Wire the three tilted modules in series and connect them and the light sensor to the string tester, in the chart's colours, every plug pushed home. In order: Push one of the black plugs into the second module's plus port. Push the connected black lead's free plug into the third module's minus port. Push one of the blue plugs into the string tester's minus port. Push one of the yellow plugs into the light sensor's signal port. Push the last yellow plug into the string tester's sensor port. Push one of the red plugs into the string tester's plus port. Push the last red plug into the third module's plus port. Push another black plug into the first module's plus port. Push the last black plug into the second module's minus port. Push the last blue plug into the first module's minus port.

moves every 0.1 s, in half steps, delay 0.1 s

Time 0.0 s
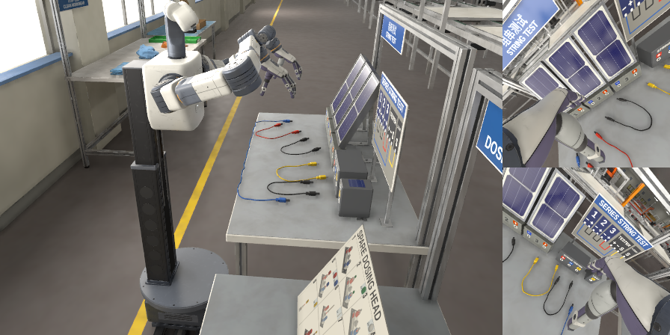C527 R526620640500600500599500490096t515488623i521606624m504606625r487607622l472604602e493583559 L545632749500600500401500510096t515512623i521394624m504394625r487393622l472396602e469634792

hold
B500499496
B500495487
B500491474
B500486460
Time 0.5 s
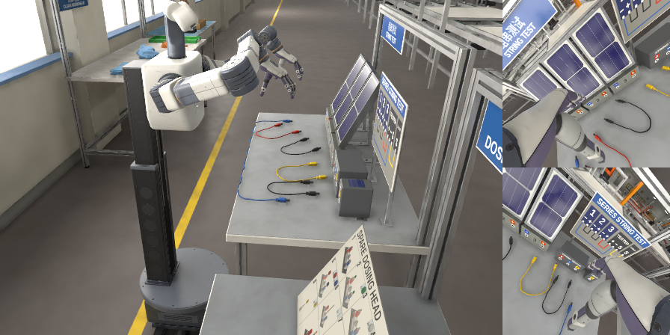C527 R525620637500600500599500487096t515488623i521606624m504606625r487607622l472604602e491583558 L547633745500600500401500513096t515512623i521394624m504394625r487393622l472396602e471634791

B500482448
B501478438
B503475432
B505474427
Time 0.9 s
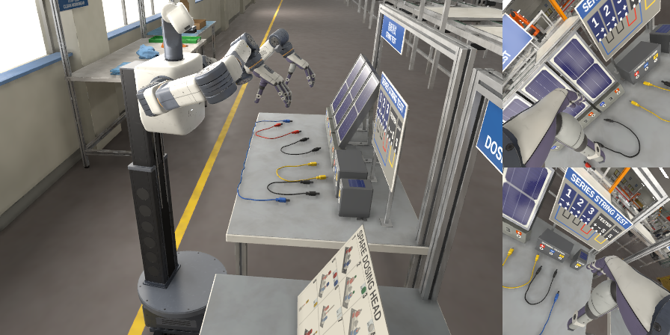C527 R518620610500600500596500471096t515488623i521606624m504606625r487607622l472604602e475583540 L557632714500600500404500528096t515512623i521394624m504394625r487393622l472396602e488634774

B506473424
B506473423
B508475427
B510478431
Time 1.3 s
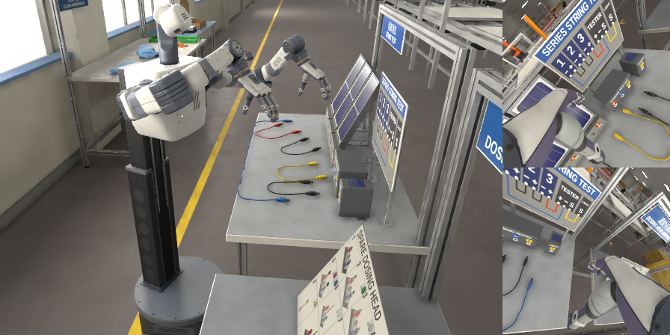C527 R505621576500600500587500451096t515488623i521606624m504606625r487607622l472604602e446583518 L566632668500600500413500549096t515512623i521394624m504394625r487393622l472396602e512634743

B509480438
B508484448
B507488459
B505492471
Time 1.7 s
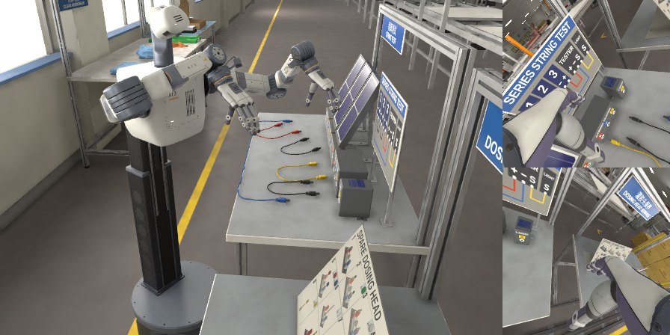C527 R491621552500600500577500436096t515488623i521606624m504606625r487607622l472604602e422583504 L568632632500600501423500564096t515512623i521394624m504394625r487393622l472396602e528634713

B503495484
hold
hold
hold
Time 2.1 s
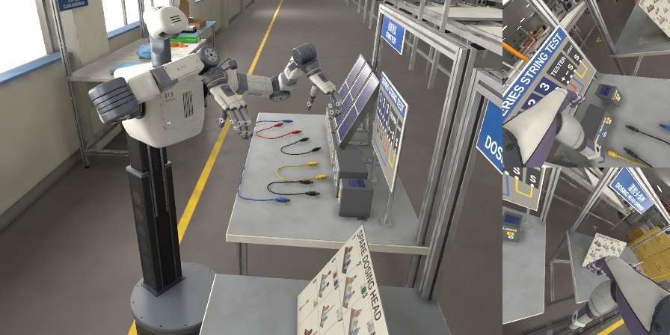C527 R488621547500600500574500433096t515488623i521606624m504606625r487607622l472604602e414583501 L567632624500600500426500567096t515512623i521394624m504394625r487393622l472396602e532634703

hold
hold
hold
hold
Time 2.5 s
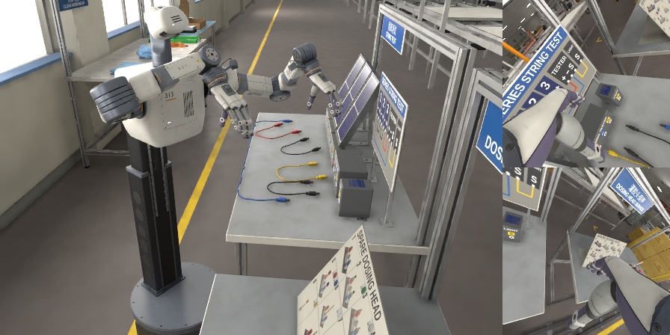C527 R488620547500600500574500433096t515488623i521606624m504606625r487607622l472604602e414583501 L567632624500600500425500567096t515512623i521394624m504394625r487393622l472396602e532634704

hold
hold
Lm500501500
Li498500500m500515500r500508501l500501501
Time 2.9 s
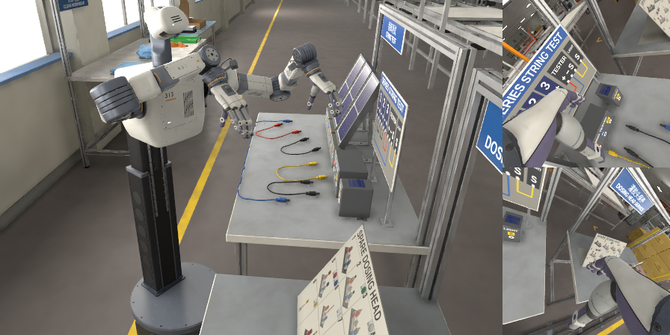C527 R488620547500600500574500433096t515488623i521606624m504606625r487607622l472604602e414583501 L568632624500600500425500567096t515512623i521394624m504394625r487393622l472396602e532634704

Li496500500m500547485r500538496l502520507
Li495500500m501555465r502563471l505552498
Lm502543453r502555450l507563471
Li498500500m502519463r503528451l505543452
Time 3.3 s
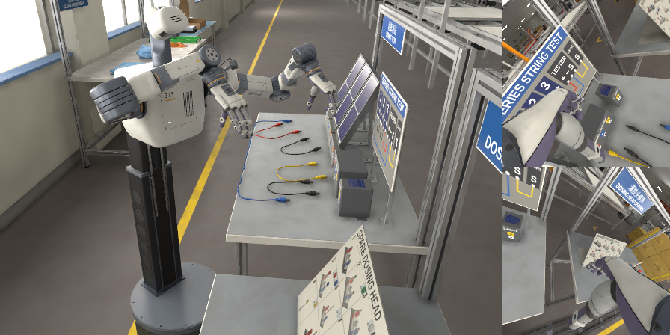C527 R488620547500600500574500433096t515488623i521606624m504606625r487607622l472604602e414583501 L567632624500600500425500567077t515512623i517395624m505446602r488446607l475433607e532634704

Ll502514460
Ll500500482
Lr500499497
Lr500500498l501500498e501510492
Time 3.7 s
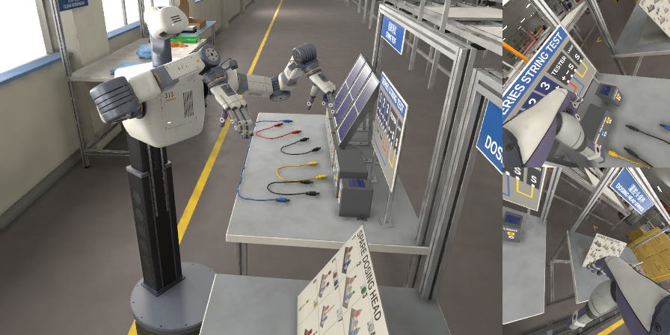C527 R488620547500600500574500433096t515488623i521606624m504606625r487607622l472604602e414583501 L567632624500600500425500567072t515512623i516395624m506457575r490460568l478461561e532634704

Le504524480
Le505532472
R498502499 L499504502t500493502i499506502e505532474
R490502492500504500500 L498510506t500488501i500511501e496520494
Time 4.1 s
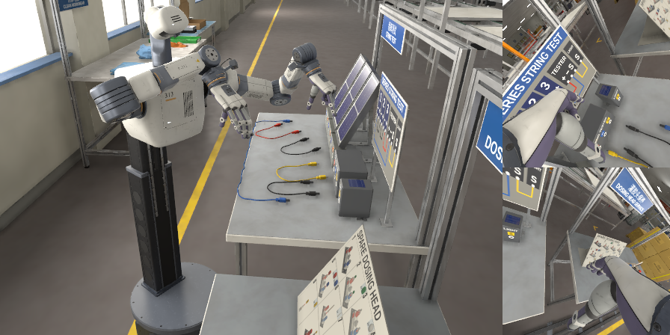C527 R488620547500600500574500433096t515488623i521606624m504606625r487607622l472604602e414583501 L567632624500600500425500567072t515512623i516395624m506457574r490460566l479461560e532638701

R478504484500506500500 L492520508500498500500t500489501i500512501e486502522
R463506474500510500500 L490526513497488501500t500489500i500511500e478490541
R448512465500512500500 L489532517496478505500t500490500i500511500e475500539
R431516452500512500500 L489532517493470506500t500488500i500512500e476514527
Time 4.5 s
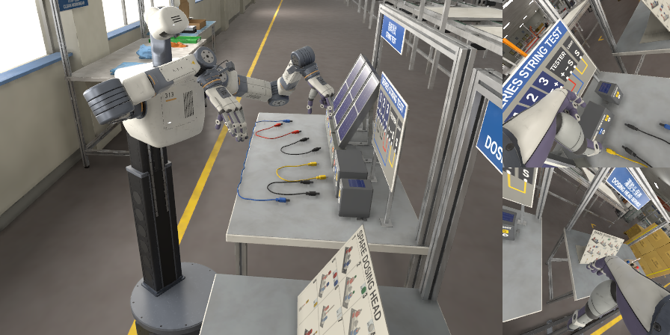C527 R483622543500600500571500430096t515488623i521606624m504606625r487607622l472604602e410584500 L566636626499600499422500563050t515498625i515409625m506457574r490460566l479461560e530640703

R418518442500512500500 L489534515491464507500t500489500i500512500e478524517
R411522434500512500500 L488534512489462506500t500489500i500505500
R407520433500512500500 L487534514490462504500t500497500i500505500
R403522431499512502500 L489534517490460504500t500498500i500503500e474520520
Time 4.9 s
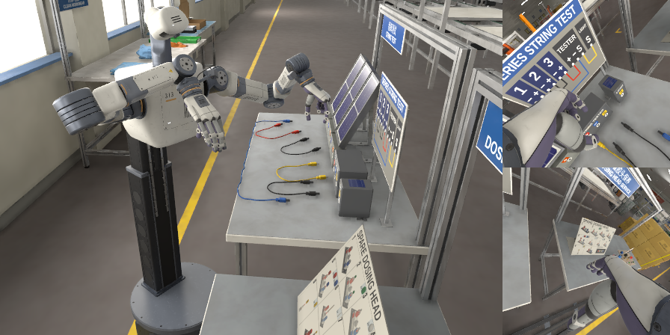C527 R467625532501600500565500424096t515488623i521606624m504606625r487607622l472604602e393589495 L564643629496600491410500543031t515485625i515421625m506457574r490460566l479461560e526644707

R403522431499512502500 L488534519490460504500t500498500e472512525
R405522432499514502500 L488534519490462502500t500499500i500502500e473516519
R405522432500514500500 L489534517490462502500t500494499i500507499m500500499r500500499l500500499e475528507
R405522432500512500500 L489534515490462502500t500499500i500501500m500499500r500499500l500499500e477540499
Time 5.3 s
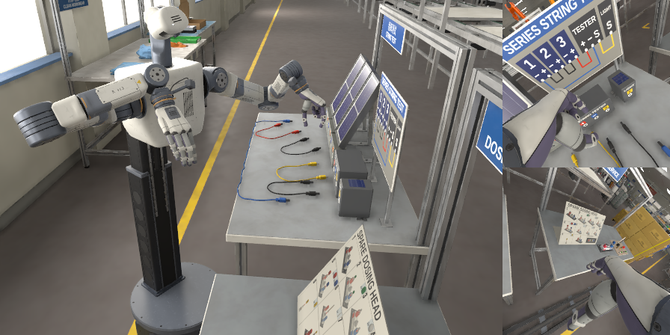C527 R448630519500600500558500419096t515488623i521606624m504606625r487607622l472604602e367597495 L562650632497599483402500517028t515483625i515425625m506457574r490460566l479461560e520648711

R405522432499512502500 L489534515488462502500t500499500i500499500e474550489
R405520432499512502500 L487534516489462500500r500500501e470552489
R407520433499512502500 L487536516490462498500
R411520434500512500500 L487534516490460498500l500501500
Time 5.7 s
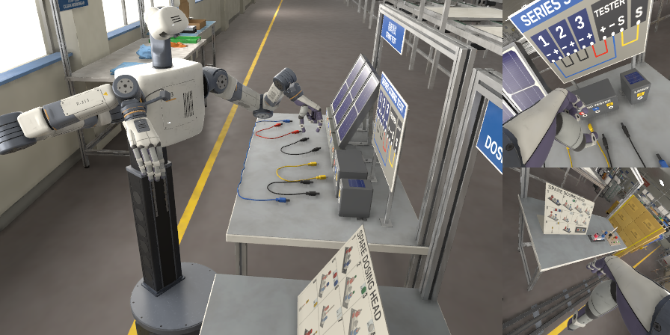C527 R429634505500600500551500414096t515488623i521606624m504606625r487607622l472604602e341607505 L560656635502597475400500491027t515482625i515425625m506456574r490460566l479460560e515657710

R415520438500514500500 L487536516490460498500
R427516447500514500500 L487534516488462497500
R444514459500512500500 L487536514491462496500
R460510470498510499500 L492536514489462495500
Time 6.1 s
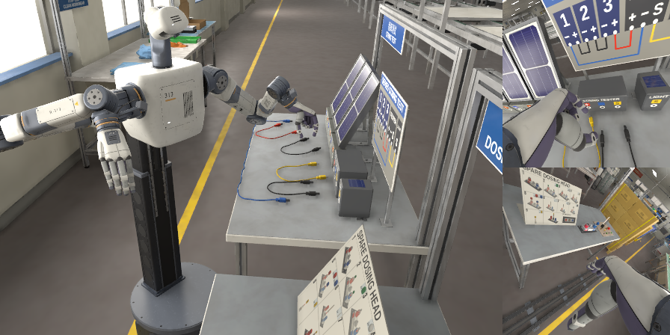C527 R413637494500600501544500410096t515488623i521606624m504606625r487607622l472604602e324614519 L557663638511594469406500465027t515482625i515425625m506456574r490460566l479461560e508665709

R474506480499508502500e486512518 L494536515489460495500
R487502490 L495536513492460494500
R497500497500502500500 L495534513492462492500
L495534513492462492500e478524491
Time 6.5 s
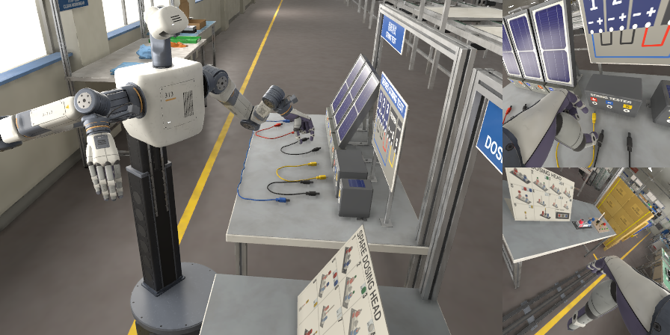C527 R408638491500600500540500408096t515488623i521606624m504606625r487607622l472604602e320616524 L557670640524592468419500442027t515482625i515425625m506456574r490460566l479461560e502671707

L490534513492462492500e476524490
L488532512492464492500e473530482
R500500500 L485530511492466492500e438568441
L480532511494466493500e411588413
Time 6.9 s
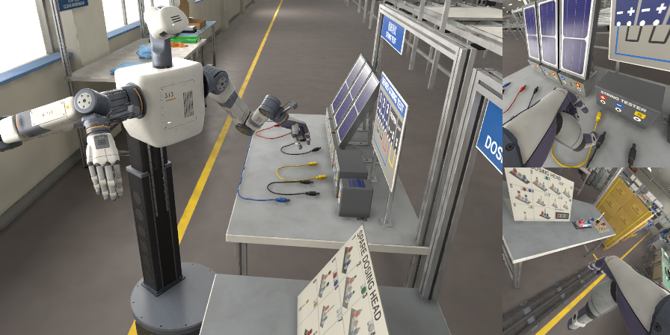C527 R409638491500600500539500408096t515488623i521606624m504606625r487607622l472604602e320616524 L555676643536588470436500423027t515482625i515425625m506456574r490460566l479461560e497676705

L475534513495464491500e407578413
L476534511496462490500e421552434
L481534514497460488500e431538443
L486534513497460488500e433530442
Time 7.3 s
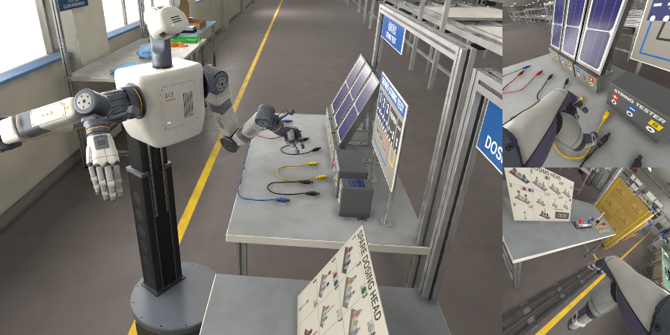C527 R408639491500600500539500408096t515488623i521606624m504606625r487607622l472604602e320617524 L551682646548585477457500410027t515482625i515425625m506456574r490460566l479461560e480690690

L488536512496460490500e434526440
L487536510498464490500e445518451
L487534510499468491500
L489532511499478493500
